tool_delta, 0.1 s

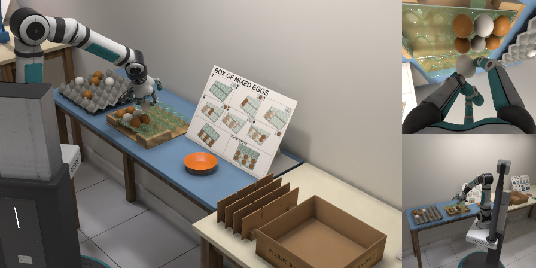R -217 1008 2032, 8 85 51, 13 -52 84, 104, tips 0 28 101, 26 -8 151, 45 61 146, -45 61 146, -26 -8 151. Base. Camera 1137, 0 50 87, 100 0 0

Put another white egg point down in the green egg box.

R475468513501502496499t500500500i493501498m500501500r500501500l507501498 B500500500
